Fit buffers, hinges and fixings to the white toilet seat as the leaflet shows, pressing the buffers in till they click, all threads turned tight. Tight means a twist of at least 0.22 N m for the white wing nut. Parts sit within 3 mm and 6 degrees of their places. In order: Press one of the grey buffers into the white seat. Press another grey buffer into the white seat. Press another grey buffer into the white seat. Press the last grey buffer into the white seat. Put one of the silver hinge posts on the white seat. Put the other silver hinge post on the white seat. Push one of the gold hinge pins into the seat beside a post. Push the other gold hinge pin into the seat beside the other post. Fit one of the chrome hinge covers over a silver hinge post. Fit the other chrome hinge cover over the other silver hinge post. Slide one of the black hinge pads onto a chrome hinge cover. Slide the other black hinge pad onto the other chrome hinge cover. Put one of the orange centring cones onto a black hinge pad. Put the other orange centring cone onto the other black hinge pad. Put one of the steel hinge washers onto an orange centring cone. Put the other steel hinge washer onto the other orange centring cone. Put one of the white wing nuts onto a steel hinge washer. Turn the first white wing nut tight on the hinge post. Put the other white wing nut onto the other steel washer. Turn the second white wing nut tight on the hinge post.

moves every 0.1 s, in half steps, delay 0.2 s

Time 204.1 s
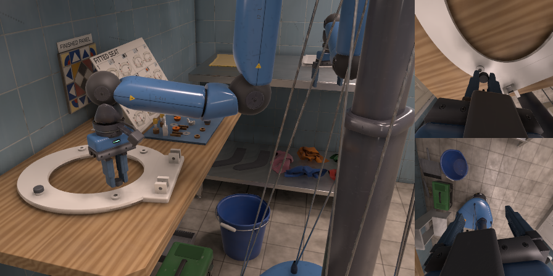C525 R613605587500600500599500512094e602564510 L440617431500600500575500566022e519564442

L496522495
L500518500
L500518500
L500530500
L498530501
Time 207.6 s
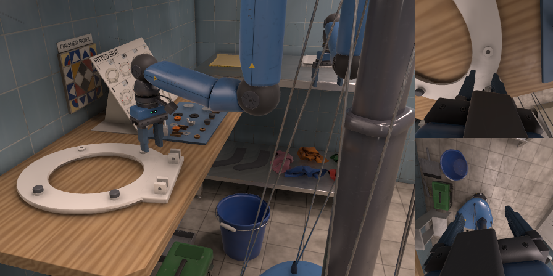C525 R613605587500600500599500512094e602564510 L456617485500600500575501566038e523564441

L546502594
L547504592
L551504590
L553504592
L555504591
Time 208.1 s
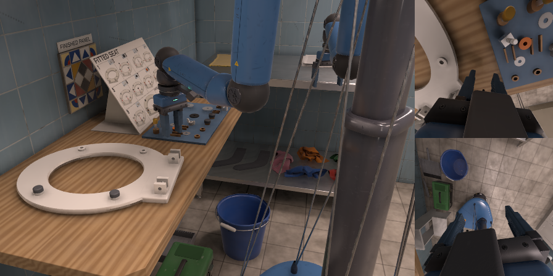C525 R613605587500600500599500512094e602564510 L470617511499600500575501566038e518564447

L556504588
L554504589
L554504589
L552504583
L547502575
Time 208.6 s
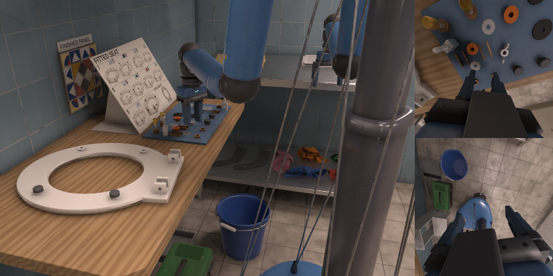C525 R613605587500600500599500512094e602564510 L485619535499600500575501566038e515562461

L532502555
L519500531
L510500516
L505500507
hold
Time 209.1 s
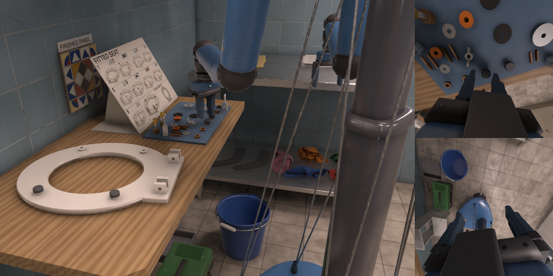C525 R613605587500600500599500512094e602564510 L494619548500600500575500566038e514560471

hold
hold
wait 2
L502512499
L506524498
L506526498
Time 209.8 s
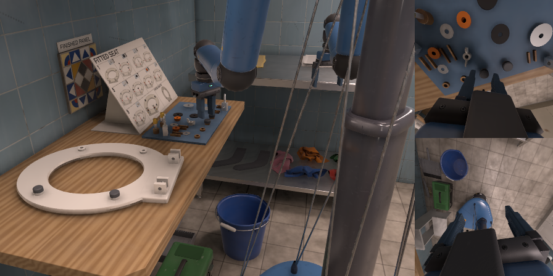C525 R613605587500600500599500512094e602564510 L494621549500600500575500566038e514560471

L502520499
hold
hold
L500500500500500500462
hold
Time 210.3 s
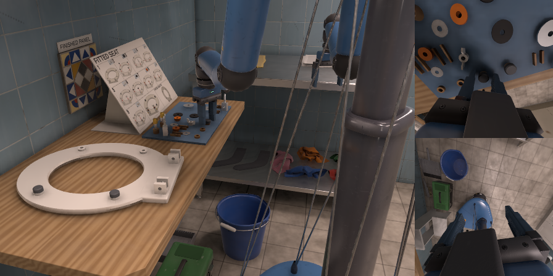C525 R613605587500600500599500512094e602564510 L495625548500600500575500566038e514560471

hold
hold
hold
hold
L499496498
L497478497
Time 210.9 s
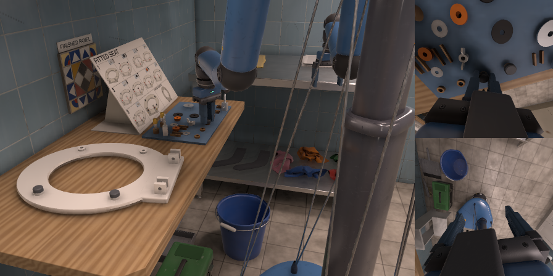C525 R613605587500600500599500512094e602564510 L495625548500600500575500566022e514560471

L490458495
L466452480
L439454466
L424456459
L418460454
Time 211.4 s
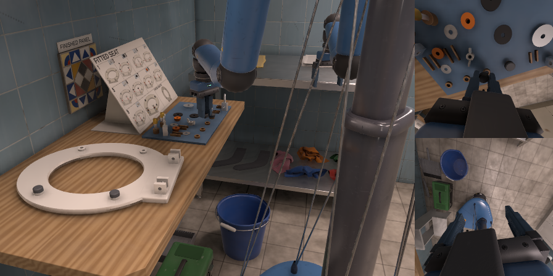C525 R613605587500600500599500512094e602564510 L489616545500600500575500566022e513560468

L418464452
L418466454
L417474455
L413482452
L413494450
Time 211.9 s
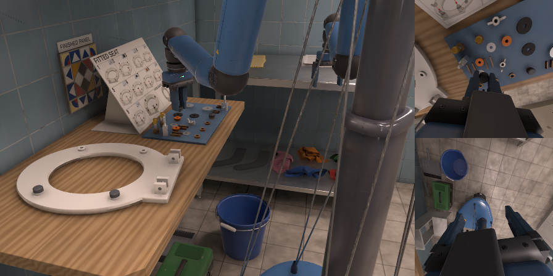C525 R613605587500600500599500512094e602564510 L466606533500600501575499566022e507560465

L411504452
L411510452
L413514450
L413514452
L413514452
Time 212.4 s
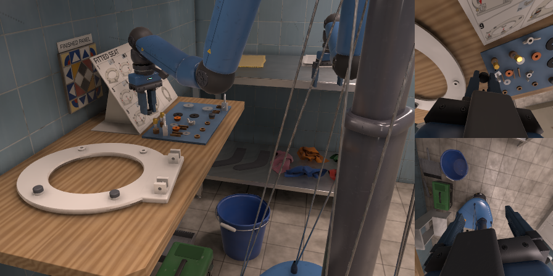C525 R613605587500600500599500512094e602564510 L441606519500600500575499566022e497558465

L413514452
L413514452
L413514452
L413512452
L419512456
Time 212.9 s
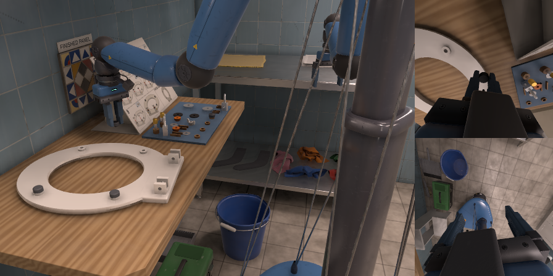C525 R613605587500600500599500512094e602564510 L417610506500600500575500566022e484553465

L429510461
L452506472
L473504484
L487502492
L492500496
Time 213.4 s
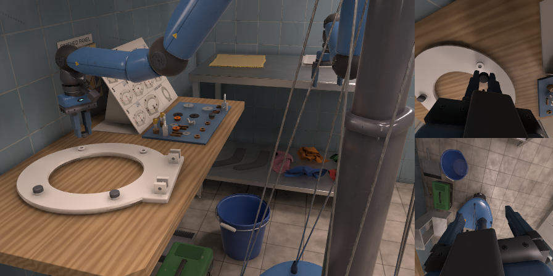C525 R613605587500600500599500512094e602564510 L398613496500600500575500566022e471546464

hold
hold
hold
hold
hold
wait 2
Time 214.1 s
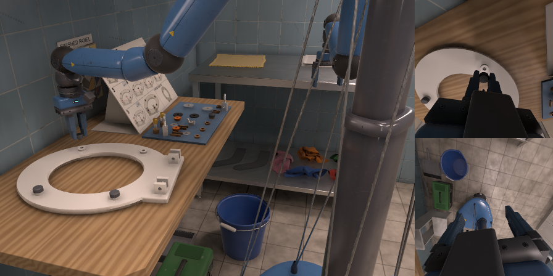C525 R613605587500600500599500512094e602564510 L397614495500600500575500566022e470545464

L503498501
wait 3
L499516503
L499530503
L501532502
L501526502
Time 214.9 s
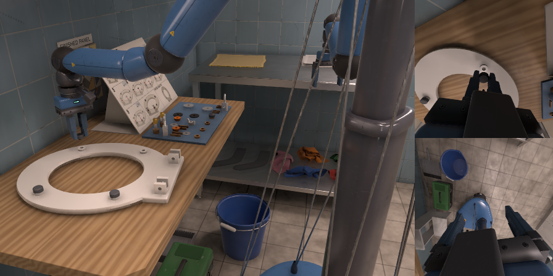C525 R613605587500600500599500512094e602564510 L397616496500600500575500566022e470545465

L500520500
L500514500
L500514500
L502520499
L502526499
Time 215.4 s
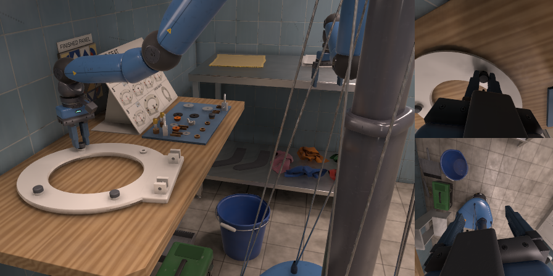C525 R613605587500600500599500512094e602564510 L397621496500600500575500566022e468543465

L503528501499500498500
L502530499
L502528499
L502520499
L503508501
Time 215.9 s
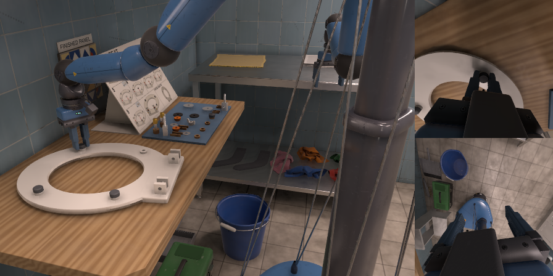C525 R614605587499600500599500512094e602564510 L397623496499600500575501566022e467542466

L503500501
R498498501 L503494501
L503492501
hold
hold
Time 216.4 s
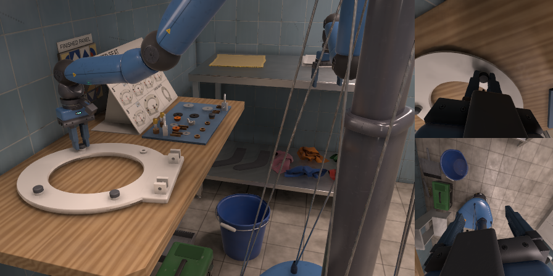C525 R613605587500600500599500512094e602565510 L397623496500600500575500566022e469544465

hold
hold
hold
L500492500500500500516
hold
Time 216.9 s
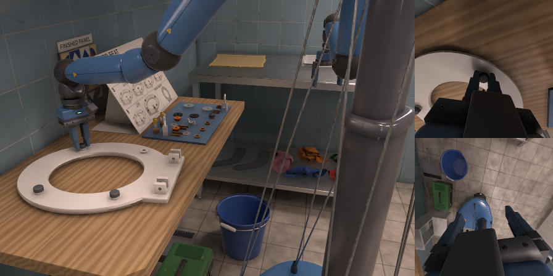C525 R613605587500600500599500512094e602564510 L397622496500600500575500566022e469544465

L500494500
hold
hold
hold
L502494499
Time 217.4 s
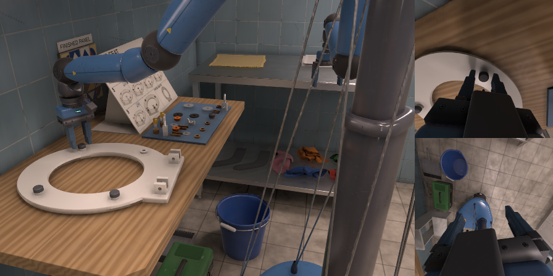C525 R613605587500600500599500512094e602564510 L397621496500600500575500566038e468544465

L500478500
L500470500
L502472499
L504480499
hold
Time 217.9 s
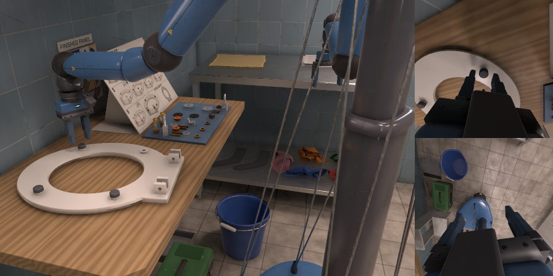C525 R613605587500600500599500512094e602564510 L397616496500600500575500566038e470545465

hold
hold
hold
hold
B500499500
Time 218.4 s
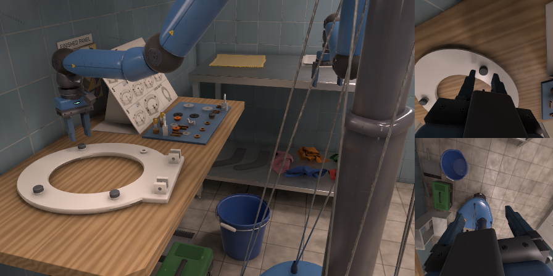C525 R613605587500600500599500512094e602564510 L397615496500600500575500566038e470545465

B498494500
L500498500 B493485500
B488475500
B485467500
B483462500
B482460501
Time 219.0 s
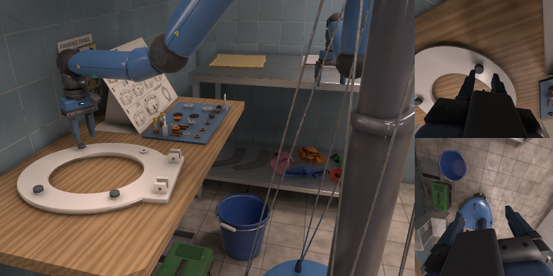C525 R620604589501600500599499512094e612564513 L404616498501600500575499566038e480545468

B482461501
B485466500
B488473500
B492482500
B496491500
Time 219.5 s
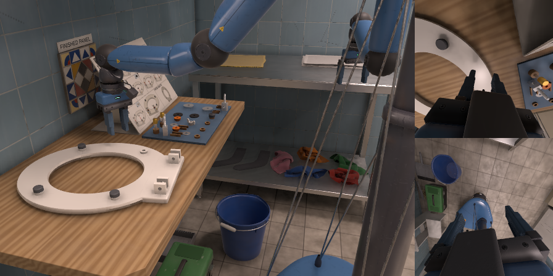C525 R645605597500600500599500512094e633564520 L429614506500600500575500566038e501545475

hold
hold
hold
hold
hold
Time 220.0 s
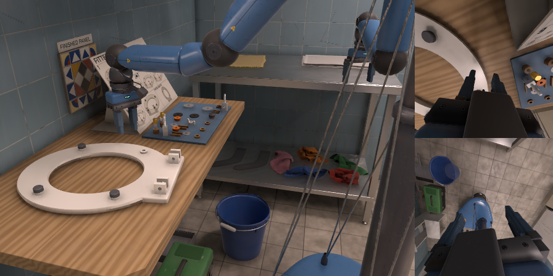C525 R647605598500600500599500512094e635564521 L431615506500600500575500566038e504545475

hold
hold
hold
L497502499
hold
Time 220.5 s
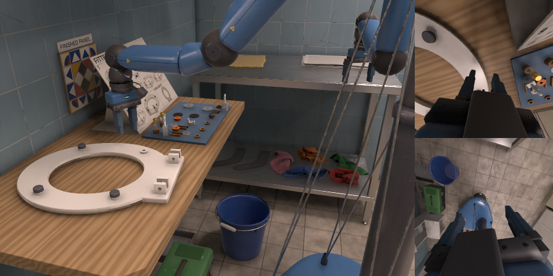C525 R647605598500600500599500512094e636564521 L431615507500600500575500566038e504545475

L512494511
L532486525
L551480544
L567474557
L573474564
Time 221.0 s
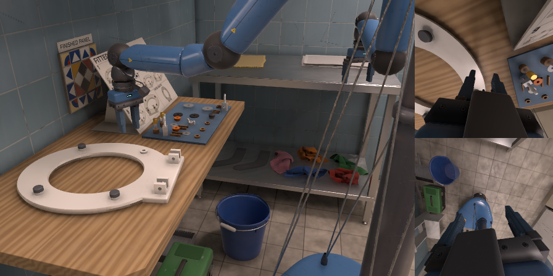C525 R647605598500600500599500512094e636564521 L435613510500600500575500566038e509548476

L576480567
L579488568
L579496568
L579506568
L578514566
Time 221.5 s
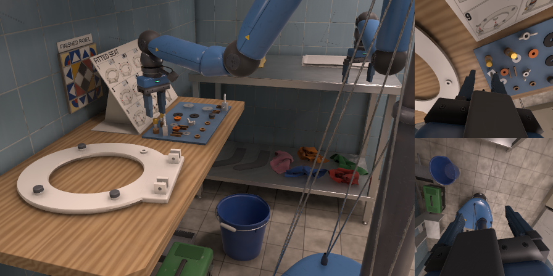C525 R647605598500600500599500512094e636564521 L457608528500600500575500566038e521553480

L576518567
L576524567
L576526567
L576526567
L573524564
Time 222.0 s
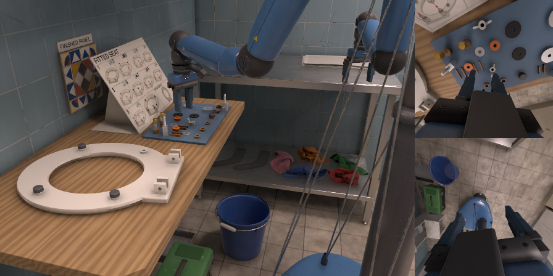C525 R647605598500600500599500512094e636564521 L479613547500600500575500566038e530554486

L567522559
L552516545
L533508529
L515504514
L506504506
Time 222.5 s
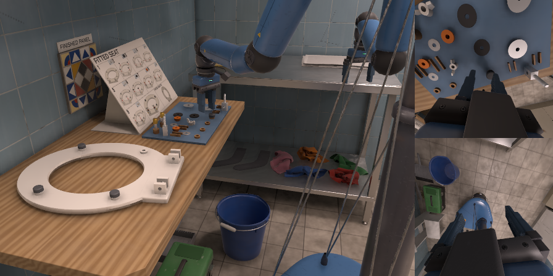C525 R647605598500600500599500512094e636564521 L496619562500600500575500566038e535553493

hold
hold
hold
hold
hold
hold
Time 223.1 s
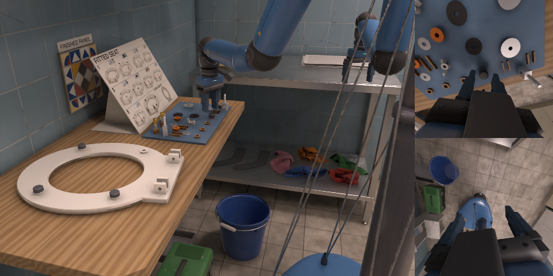C525 R647605598500600500599500512094e636564521 L498619564500600500575500566038e535553493

hold
L501500497
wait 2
L505512496
L508524493
L506526494
L503520497
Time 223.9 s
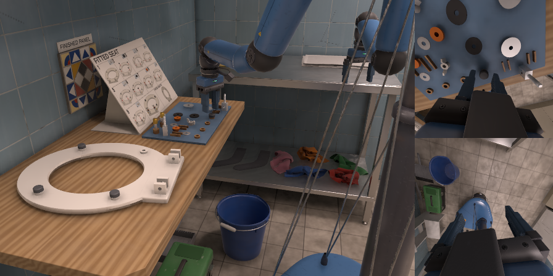C525 R647605598500600500599500512094e636564521 L499621563500600500575500566038e535553492

L500510500
hold
hold
L502500499500500500462
hold
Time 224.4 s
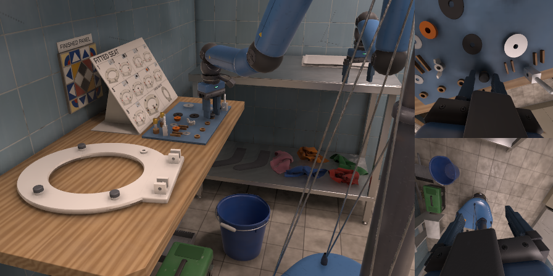C525 R647605598500600500599500512094e636564521 L499625562500600500575500566038e535553492

hold
hold
hold
hold
L498496501
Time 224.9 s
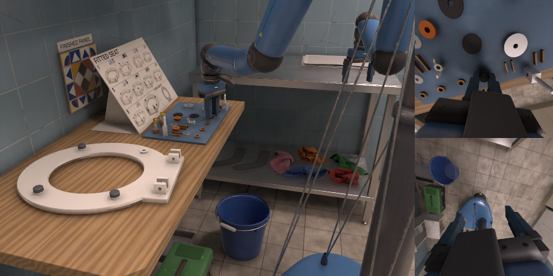C525 R647605598500600500599500512094e636564521 L499625562500600500575500566022e535553492

L497478497
L492460490
L475462464
L457474439
L446484424
L442488419
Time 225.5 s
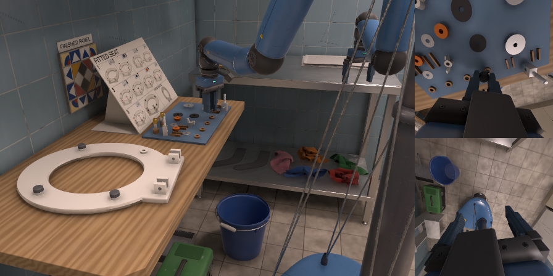C525 R647605598500600500599500512094e636564521 L495618557500600500575500566022e535556486

L442490419
L443492420
L443494420
L443492420
L442494419
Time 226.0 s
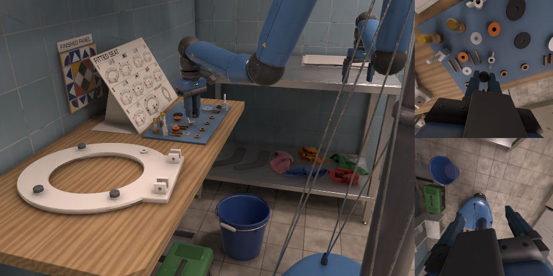C525 R647605598500600500599500512094e636564521 L479615535500600501575499566022e533559476

L440496419
L442498419
L443500420
L443500420
L443498420
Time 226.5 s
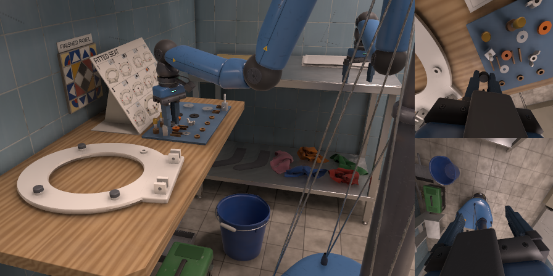C525 R647605598500600500599500512094e636564521 L462614512500600501575499566022e529559469

L447498427
L455500437
L468498456
L483498474
L492500488
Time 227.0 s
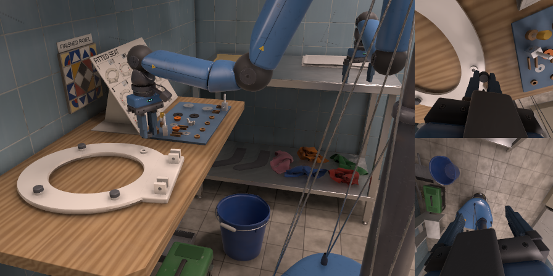C525 R647605598500600500599500512094e636564521 L448614493500600501575499566022e522557465

L496500495
hold
hold
hold
hold
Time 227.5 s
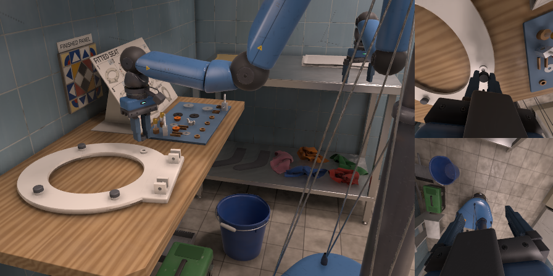C525 R647605598500600500599500512094e636564521 L446614490500600500575500566022e522557465

hold
L501514497
L502530495
L502532495
L501526497
L501518497
L502514499
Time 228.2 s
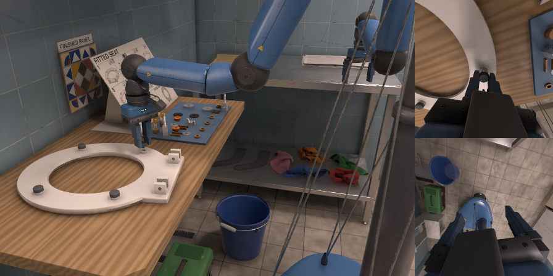C525 R647605598500600500599500512094e636564521 L446620489500600500575500566022e522557464

L500514500
L500518500
L500522500
L500530500
L500532500
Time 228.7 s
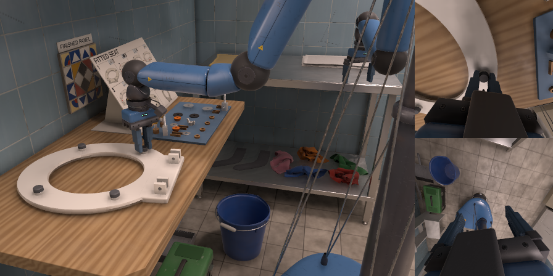C525 R648605598500600500599500512094e636564521 L446623489499600500575500566022e522557464

L500528500
L500520500
L500508500
L500500500
L500494500
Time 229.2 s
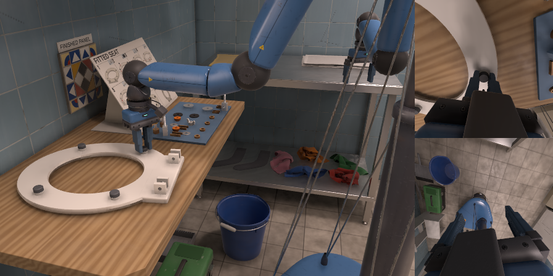C525 R647605598500600500599500512094e636564521 L446623489500600500575500566022e522557464

L500492500
hold
hold
L500492500500500500516
hold
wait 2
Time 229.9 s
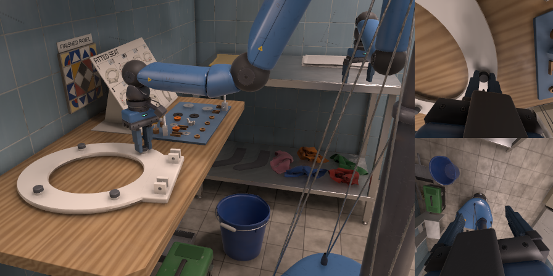C525 R647605598500600500599500512094e636564521 L446622489500600501575500566024e522557464

hold
hold
L504490505500500500494
L505472515
L513462538500504500500
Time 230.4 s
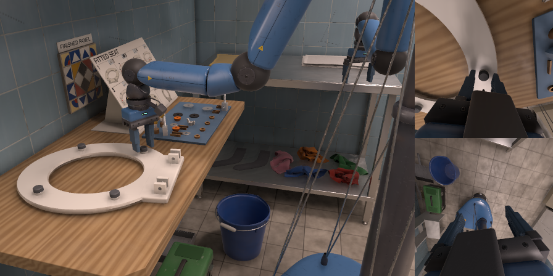C525 R647605598500600500599500512094e636564521 L446621490500600500575500566038e522557464

L524462568500506500500
L529466589500506500500
L532466597500506500500
L531470595499506498500
L529478589499506498500
